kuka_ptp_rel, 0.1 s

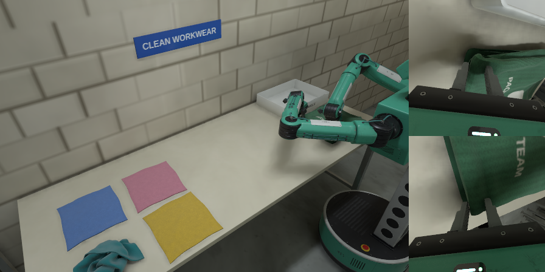R joints 116 -19 -107 97 -59 86 -75, 328 140 73, -1 -41 -91, 1 -91 41, 30. L joints 92 48 -93 107 104 -67 56, 562 142 70, -1 -42 -91, 0 -91 42, 30. Torso joints 506. Base. Camera -327 1483 1025, 69 -44 -58, -57 -82 -5

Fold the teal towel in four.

R: PTP_REL {A1 0.49, A2 -0.05, A3 0.78, A4 -0.54, A5 0.53, A6 0.80, A7 -0.23}
L: PTP_REL {A1 0.51, A2 0.39, A3 0.49, A4 0.02, A5 0.63, A6 -0.82, A7 -0.19}
